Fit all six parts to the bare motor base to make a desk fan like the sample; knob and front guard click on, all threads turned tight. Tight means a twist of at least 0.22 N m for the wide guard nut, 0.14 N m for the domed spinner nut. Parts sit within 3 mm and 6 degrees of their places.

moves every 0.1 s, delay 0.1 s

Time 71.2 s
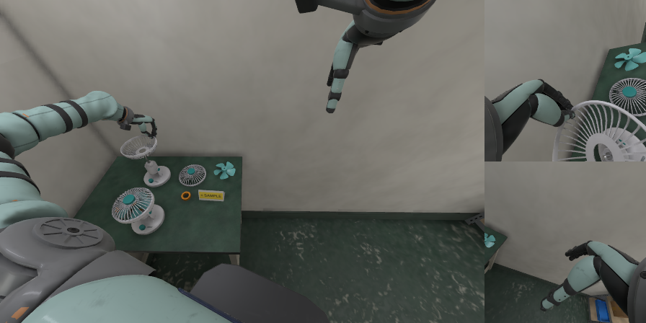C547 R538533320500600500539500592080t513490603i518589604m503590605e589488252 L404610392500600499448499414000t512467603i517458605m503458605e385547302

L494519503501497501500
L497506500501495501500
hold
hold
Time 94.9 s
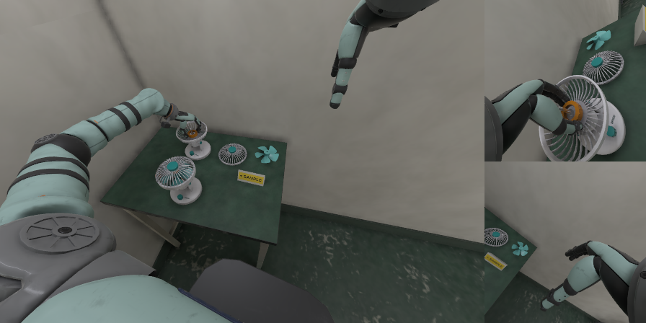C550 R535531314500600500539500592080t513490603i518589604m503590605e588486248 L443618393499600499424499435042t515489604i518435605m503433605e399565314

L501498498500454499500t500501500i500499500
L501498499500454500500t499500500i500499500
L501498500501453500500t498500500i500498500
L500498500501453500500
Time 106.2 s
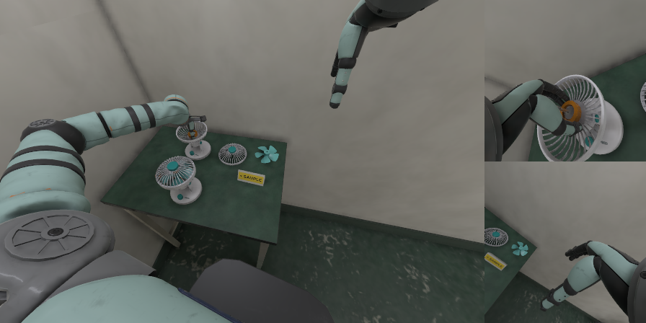C550 R535531314500600500539500592080t513490603i518589604m503590605e587486248 L442619394501600499534499406044t513489604i518433605m503433605e399557316

L500498499500446502500
L500498499499446502500e545507522
L501497498499459502500
L501496498500481502500
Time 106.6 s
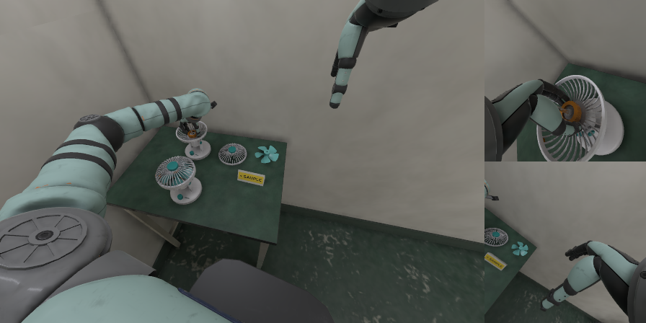C550 R535531314500600500539500592080t513490603i518589604m503590605e587486248 L442619394501600500591499459043t512489604i518433605m503433605e415561325

L500497498500495501500
hold
hold
hold
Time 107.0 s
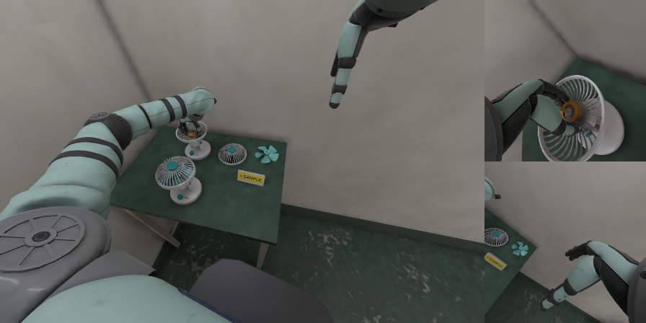C550 R535531314500600500539500592080t513490603i518589604m503590605e587486248 L442619394500600500595500468043t512489604i518433605m503433605e420561327

Lt500497500i499503500m500503500
Lt500495500i499505500m500505500
hold
Lt500495500i500505500m500505500
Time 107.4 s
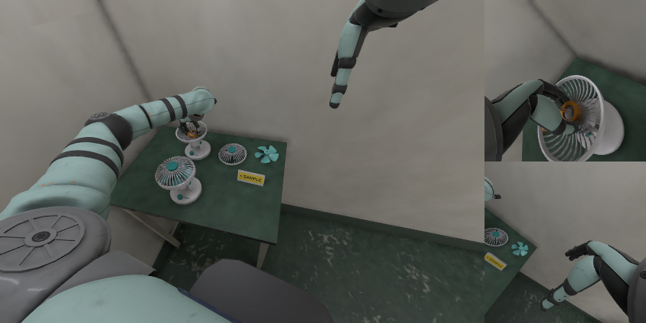C550 R535531314500600500539500592080t513490603i518589604m503590605e587486248 L442619394500600500595500468038t512487604i518436605m503435605e420561327

Li500503500m500501500
Lt501488498i500507499m500503499
Lt501481496i500511497m500505498
Lt502481496i500512497
L501498498500502500500t502480495i499513497m500507498
L501499498500511500500
L501499499500523500500t501481496
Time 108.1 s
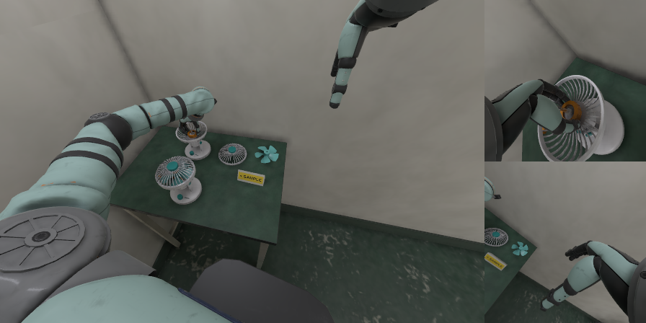C550 R535531314500600500539500592080t513490603i518589604m503590605e587486248 L442619394500600500594500467035t513485604i518437605m503437605e419561327

L501500499500535500500
L501500499500544500500
L501500499500548499500
L501500499500548499500
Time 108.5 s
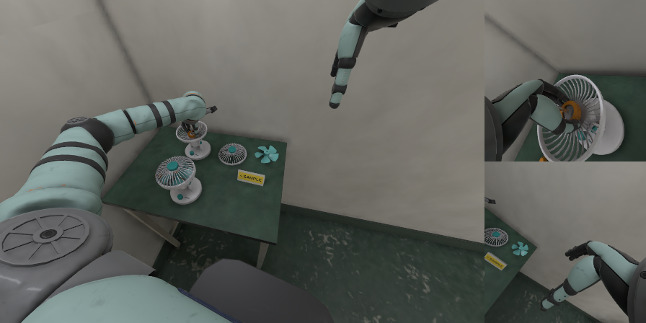C550 R535531314500600500539500592080t513490603i518589604m503590605e587486248 L442619394500600500567500426035t513485604i517437605m503437605e408561322

L501500498500548500500e475489483
L501500498500548499500
L501500498499549499500
L501500498500548499500
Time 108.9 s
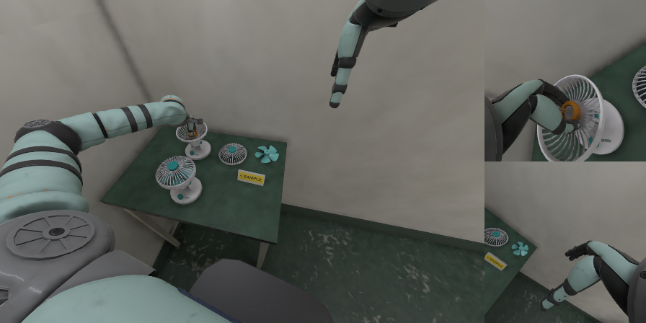C550 R535531314500600500539500592080t513490603i518589604m503590605e587486249 L443619394499600499499499400035t512485604i517437605m503437605e397556315

L501500499500547499500
L500499499500546499500
L501499499500546499500
L501500499500546499500
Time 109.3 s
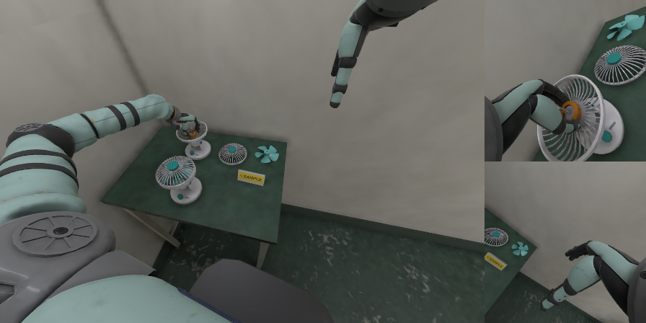C550 R535531314500600500539500592080t513490603i518589604m503590605e587486249 L443619394499600499433499426035t513485604i517438605m503438605e396558314

L501499499500541499500
L502499499499531499500
L502499499499518500500t499480495m501505499
hold
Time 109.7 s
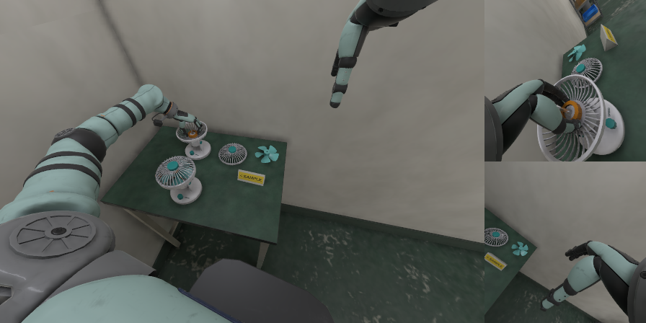C550 R535531314500600500539500592080t513490603i518589604m503590605e587486248 L442619393500600500403500477035t514485605i517438605m503438605e407565320

hold
L501499498500498500500t498483496i500510498m500504499
L502498499500495499500t499494500i500504500m500502500
L502498499500491499500t501500500i500499500m500499500
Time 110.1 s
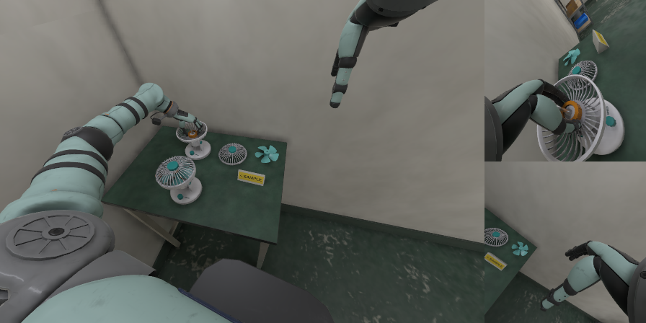C550 R535531314500600500539500592080t513490603i518589604m503590605e587486248 L442619393499600500402499481035t514485604i517438605m503438605e408566321

L501498499500484500500t501501500
L501498499500468501500t501501500i500497500m500498500
L501498499500454500500t501501500i500497500m500497500
L501498498500450500500t501502500i500497500m500497500
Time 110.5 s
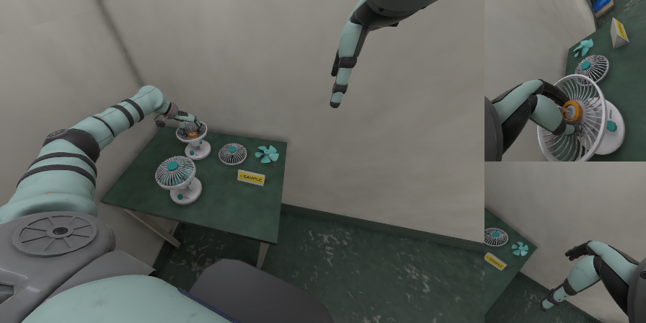C550 R535531314500600499539500592080t513490603i518589604m503590605e587486248 L443619393498600500412498453039t513489605i517436605m503437605e401563316

L501498498501452499500
L502498498501454499500t500501500m500498500
L502498499501454500500t499500500i500499500
L500497501501452501500
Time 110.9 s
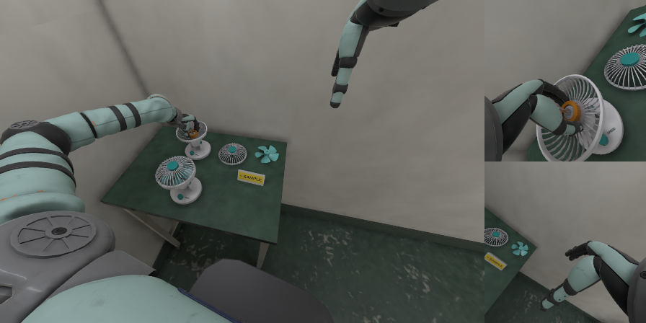C550 R535531314500600500539500592080t513490603i518589604m503590605e587486248 L443619393500600499466499406043t514490605i517434605m503434605e395555313

L499497501501449501500t499499500m500499500e519505515
L500497500501446501500
L500497499501446501500
L500498499500446501500
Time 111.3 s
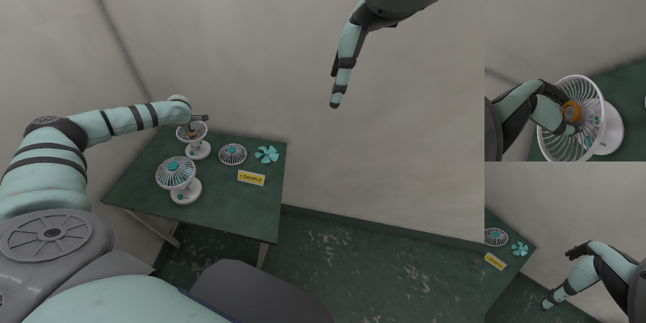C550 R535531314500600500539500592080t513490603i518589604m503590605e587486248 L443619394501600500542499409044t513489605i517433605m503433605e402557319

L500498499499446502500
L501498498499457502500
L502498498500479502500
hold
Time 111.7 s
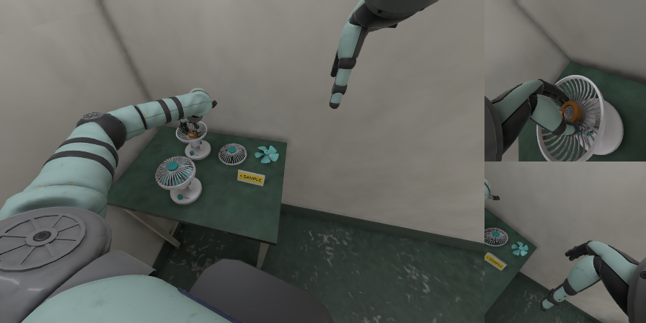C550 R535531314500600500539500592080t513490603i518589604m503590605e587486248 L442619394501600500593499463044t513489605i517433605m503433605e418561327

L499497497499499501500
hold
hold
Lt500495500i500505500m500505500
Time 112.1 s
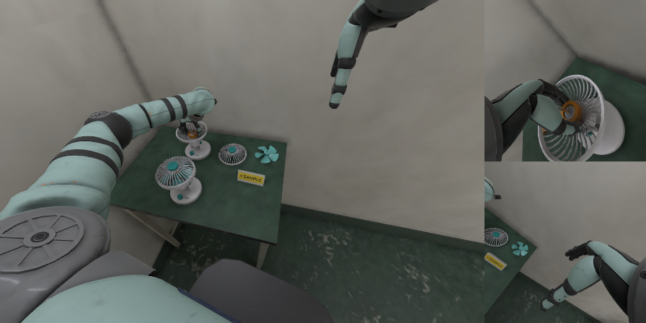C550 R535531314500600500539500592080t513490603i518589604m503590605e587486248 L442619394500600500595500468044t513489605i517433605m503433605e420561327

hold
Lt500495500i500505500
Lt499500500i501500500m500499500
Lt500493499i500504500m500501500
